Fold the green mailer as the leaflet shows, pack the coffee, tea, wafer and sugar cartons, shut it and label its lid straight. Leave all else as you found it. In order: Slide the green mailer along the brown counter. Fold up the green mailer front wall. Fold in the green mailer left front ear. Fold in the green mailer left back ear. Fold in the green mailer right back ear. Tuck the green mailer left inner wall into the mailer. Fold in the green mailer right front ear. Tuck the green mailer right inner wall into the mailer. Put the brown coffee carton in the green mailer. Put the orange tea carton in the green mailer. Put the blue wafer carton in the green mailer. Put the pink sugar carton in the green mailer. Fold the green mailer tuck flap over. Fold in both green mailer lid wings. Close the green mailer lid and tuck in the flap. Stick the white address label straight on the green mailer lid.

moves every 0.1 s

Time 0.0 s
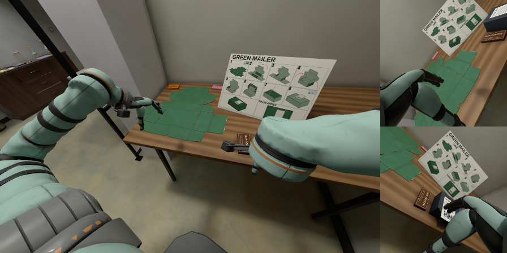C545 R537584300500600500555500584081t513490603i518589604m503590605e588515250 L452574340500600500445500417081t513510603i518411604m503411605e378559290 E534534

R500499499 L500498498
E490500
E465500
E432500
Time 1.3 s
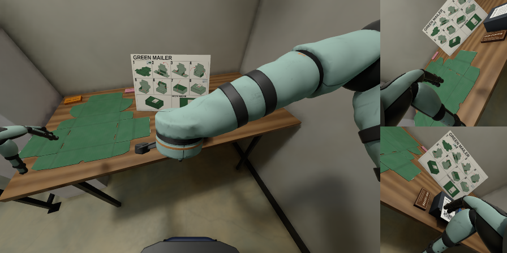C547 R491583309500600500499500600081t513490603i518589604m503590605e562514296 L399574296500600500500500400081t513510603i518411604m503411605e364558213 E500534

hold
hold
B499503502
B498512507
B495524514
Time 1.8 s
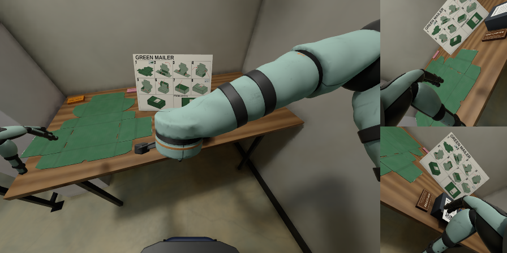C547 R491583309499600500499500600081t513490603i518589604m503590605e561514295 L398573295499600500500500400081t513510603i518411604m503411605e363558213 E500534

B492535521
B490545527
B488553532
L499499499 B487559535
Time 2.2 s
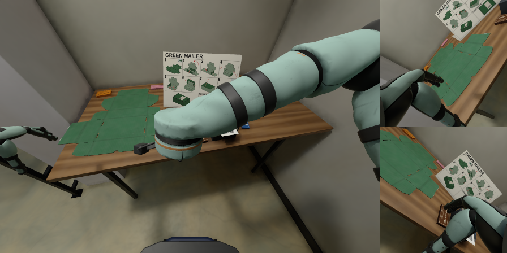C547 R491583309500600500499500600081t513490603i518589604m503590605e566514295 L398574295500600500500500400081t513510603i518411604m503411605e367559215 E500534

B486561536
B486562537
B486561537
B487557534
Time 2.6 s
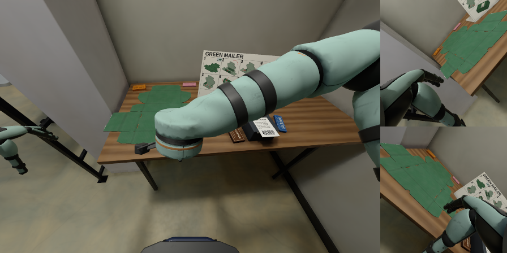C547 R492583309500600500499500600081t513490603i518589604m503590605e567514295 L399574296500600500500500400081t513510603i518411604m503411605e368558215 E500534

B489550530
B491541525
B493531519
B496520512
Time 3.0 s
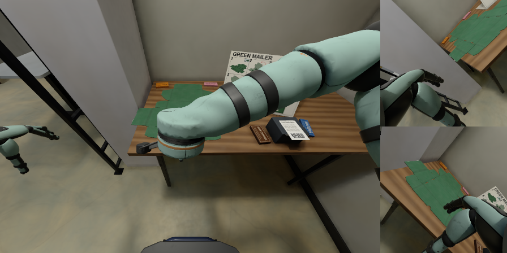C547 R493583309501600500499500600081t513490603i518589604m503590605e566515296 L400574296500600500500500400081t513510603i518411604m503411605e367558215 E500534

hold
hold
hold
hold
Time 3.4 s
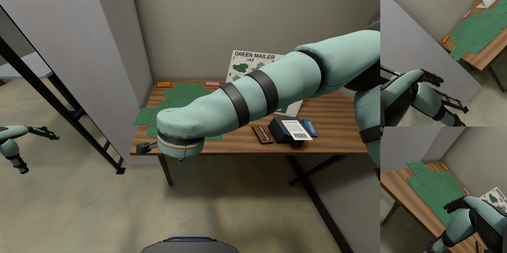C547 R492583309500600500499500600081t513490603i518589604m503590605e562514296 L399573296500600500500500400081t513510603i518411604m503411605e363558213 E500534

hold
hold
hold
hold
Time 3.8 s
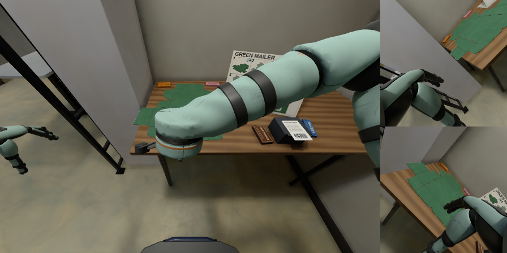C547 R492583309500600500499500600081t513490603i518589604m503590605e562514296 L399574296500600500500500400081t513510603i518411604m503411605e365558213 E500534

hold
hold
Rt512494498i501507497m500509499
Rt518486493i502511495m500519494
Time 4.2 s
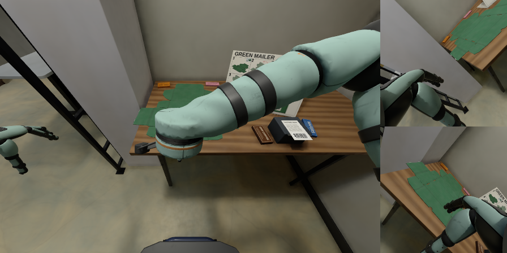C547 R491583309500600500499500600081t518487603i518592603m503594605e562514296 L399574296500600500500500400081t513510603i518411604m503411605e364558213 E500534

Rt518484491i502509496m500521492
Rt518488490i502508495m500521489
Rt518494492i502508495m500516491
Rt517498493i501508494m500512492
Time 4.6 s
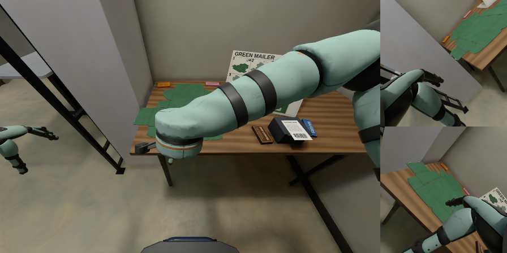C547 R491583309500600500499500600081t541475593i520601599m503619594e562514296 L399574296500600500500500400081t513510603i518411604m503411605e364558213 E500534

Rt514500495i501508495m500509494
Rt515500492i501508494m500507494
Rt515501492i501508494m500506495
Rt514500491i501507494
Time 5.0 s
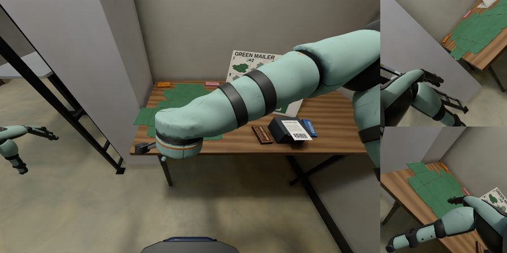C547 R491583309500600500499500600081t560476585i521608594m503628587e562514296 L399574296500600500500500400081t513510603i518411604m503411605e364558213 E500534

Rt513501491i501507493
Rt514503489i501507493
Rt514503487i501507493
Rt513503487i500507493
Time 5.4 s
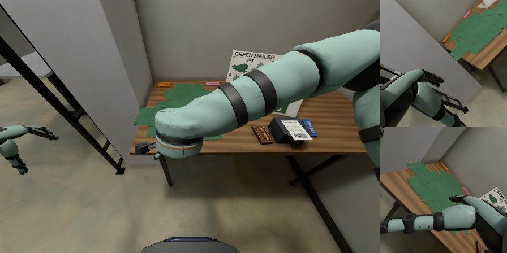C547 R491583309500600500499500600081t576480572i522614589m503629586e562514296 L399574296500600500500500400081t513510603i518411604m503411605e364558213 E500534

R501498498t510503490i500507493
R502497498t509504491i500507493
Rt510505488
Rt510505485
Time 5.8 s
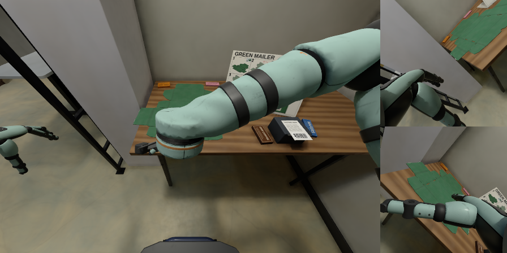C547 R492583309500600500499500600081t589489562i522620583m503629586e562514296 L399574296500600500500500400081t513510603i518411604m503411605e364558213 E500534

Rt509504483
Rt507503482
Rt506504482 Lt519510495i501488494m500485496
Rt505506483 Lt518516492i502490495m500478492
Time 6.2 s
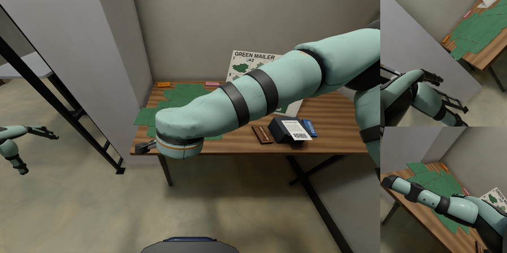C547 R492583309500600500499500600081t599494541i522620582m503629586e562514296 L399574296500600500500500400081t521515602i518407603m503403604e364558213 E500534

Rt504506487 Lt518516491m500479491
Rt503506488 Lt517510491i502491495m500482490
Lt517506491m500487492
Lt518506490i501492495m500491494
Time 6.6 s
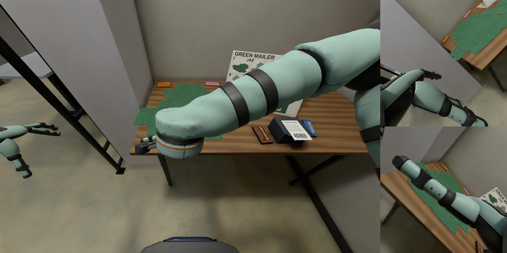C547 R492583309500600500499500600081t602501527i522620582m503629586e562514296 L399574296500600500500500400081t543524593i520399599m503381593e364558213 E500534

Lt517503490i501492494m500493495
Lt514501492i501492494m500494496
Lt514500491i501492494
Lt514498491i501492494m500496497
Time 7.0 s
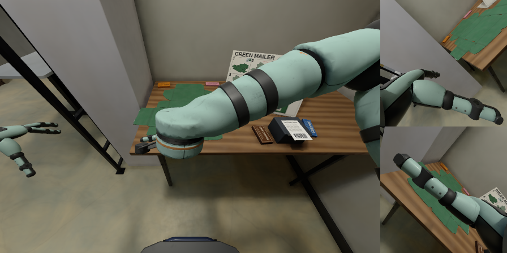C547 R492583309500600500499500600081t603501526i522620582m503629586e562514296 L399574296500600500500500400081t562524583i521394595m503374588e364558213 E500534

Lt515497489i501492493m500497497
Lt515496488i501493493
Lt514496488i501493493
Lt512495489i501493493
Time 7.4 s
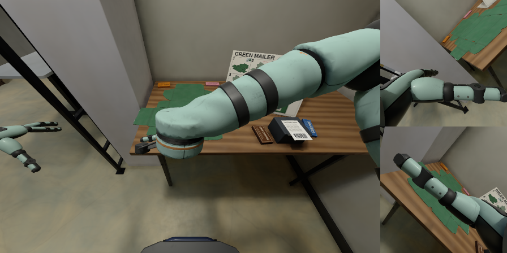C547 R492583309500600500499500600081t603501526i522620582m503629586e562514296 L399574296500600500500500400081t580517571i522387590m503371585e364558213 E500534

Lt511496487i501493493
L502497498t510498483i501493492
Lt510497483
L501497498t508496484
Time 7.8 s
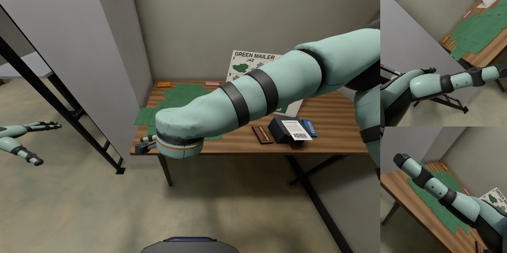C547 R492583309500600500499500600081t603501526i522620582m503629586e562514296 L399573296500600500500500400081t594509555i522381584m503371585e364558213 E500534

Lt506496485i500497496
Lt505497483
Lt505495485
R501499498 Lt504495488
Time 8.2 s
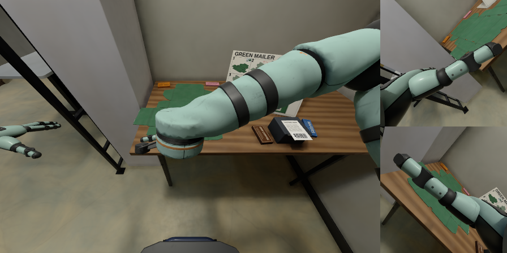C547 R492583309500600500499500600081t603501526i522620582m503629586e562514296 L399573295500600500500500400081t601503536i522381583m503371585e364558213 E500534

R500501496497500501500 Lt503495488
R499504493493501502500
R499506490490502503500e504507503
R497508486486502505500e505510503
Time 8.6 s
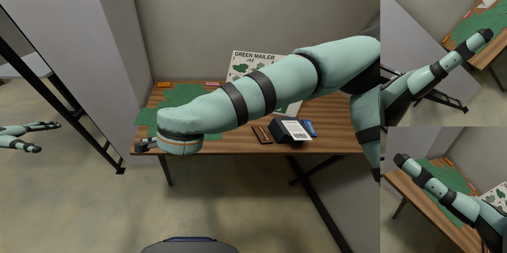C547 R491585305497599488501512599081t603501526i522620582m503629586e563516297 L399573295500600500500500400081t603498527i522381583m503371585e364558213 E500534

R495509481482503507500e507514505
R494509478479504508500e507515505
R491506475476505510500e508517505
R488502471472507513500e511524506
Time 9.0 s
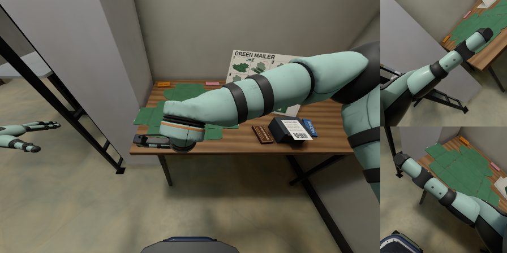C547 R486589294482588456504545589081t603501526i522620582m503629586e566522298 L399573295500600500500500400081t603498527i522381583m503371585e364558213 E500534

R485497470468508515500e512524505
R483490471465510517500e514526504
R480481474463513519500e515530504
R478471481461516521500e516533503
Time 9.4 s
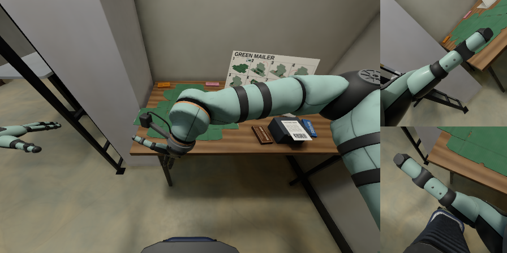C547 R477582281453547425499584554081t603501526i522620582m503629586e571533300 L399573295500600500500500400081t603498527i522381583m503371585e364558213 E500534

R478462491458518523500e518535501
R481454505456521525500e519535498
R485449520455525525500e520537496
R492448538453528525500e520538494
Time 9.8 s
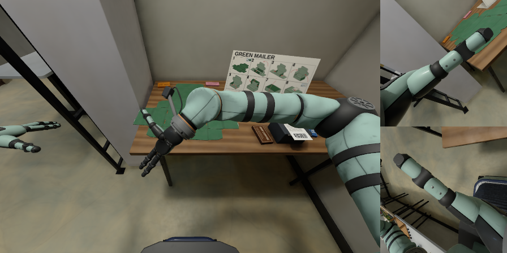C547 R467559286424477439474596496081t603501526i522620582m503629586e579547300 L399573295500600500500500400081t603498527i522380583m503371585e364558213 E500534

R503452556451530524500e521539491
R515461573450532523500e521540488
R528474585449533521500e520540485
R541492592447533519500e520539483
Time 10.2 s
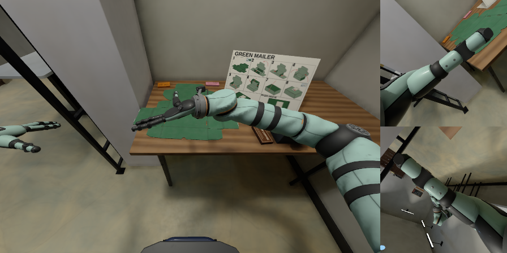C547 R475544322427433514435562456081t603501526i522620582m503629586e588562295 L399573295500600500500500400081t603498527i522380583m503371585e364558213 E500534

R554511594446533518500e520537480
R565531589446532516500e519536478
R560543575446529513500
R540544558445524513500
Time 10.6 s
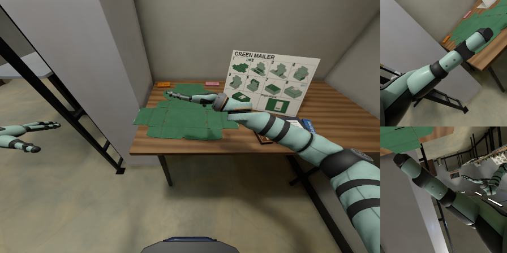C547 R500559361462465586408509463081t603501526i522620582m503629586e596575287 L399573295500600500500500400081t603498527i522380583m503371585e364558213 E500534

R523539543446522515500e483529496
R519538533448522518500e479528498
R522539525451524521500e478526497
R525541517454525522500e478524496
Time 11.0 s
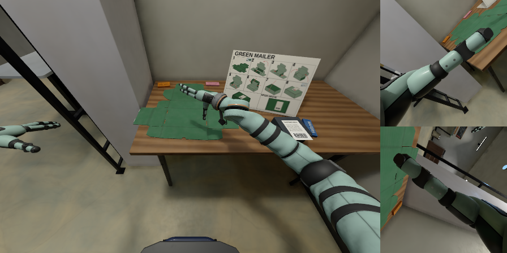C547 R510579375493532595406467505081t603501526i522620582m503629586e589586285 L399573295500600500500500400081t603498527i522380582m503371585e364558213 E500534

R527540510457527523500e479521495
R526539502460528522500e480519495
R524538497464527521500e481518495
R522535493468527519500e482516495
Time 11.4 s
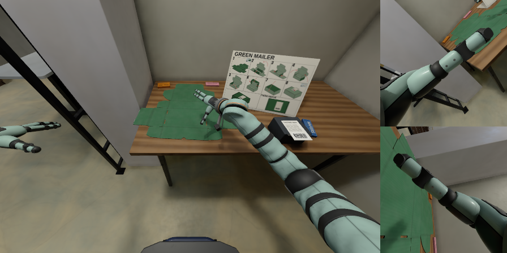C547 R521598375506579561432459561081t603501526i522620582m503629586e581595283 L399573295500600500500500400081t603498527i522380582m503371585e364558213 E500534

R520531491472526517500e483513496
R518529489476525514500e485512495
R516525488479523512500e487510496
R514521487482520510500
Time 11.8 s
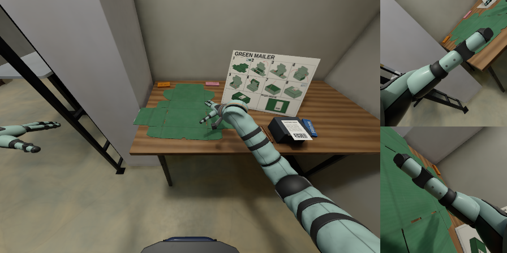C547 R529612370503596527467476591081t603501526i522620582m503629586e576600280 L399573295500600500500500400081t603498527i522380582m503371585e364558213 E500534

R511517489486517507500
R509513491489514505500 Li500499499
R507509492492510504500
R505505494495506502500
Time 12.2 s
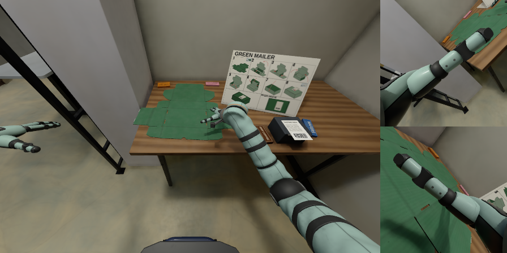C547 R532618366499599512486488598081t603501526i522620582m503629586e572603279 L399573295500600500500500400081t603498527i522379581m503371585e364558213 E500534

R502501497498503501500 Li500501500
Li500501500
R501498499
R501498499500500500500
hold
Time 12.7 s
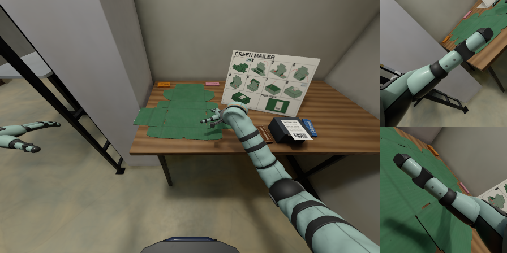C547 R532618365499599510488489599081t603501526i522620582m503629586e571604278 L399573295500600500500500400081t603498527i522380581m503371585e364558213 E500534

hold
Le500509505
Le501514509
L506503506e500510514
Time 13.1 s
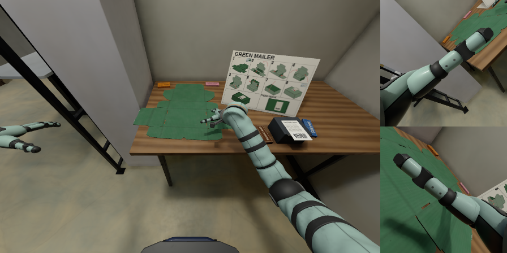C547 R532618365499599511488489599081t603501526i522620582m503629586e571604279 L399574296500600500500500400081t603498527i522380581m503371585e364562215 E500534

L517512521501502500500e499498523
L524518533502503500500e499489531
L527520536502504500500e500483534
L528521536502504499500e501483535
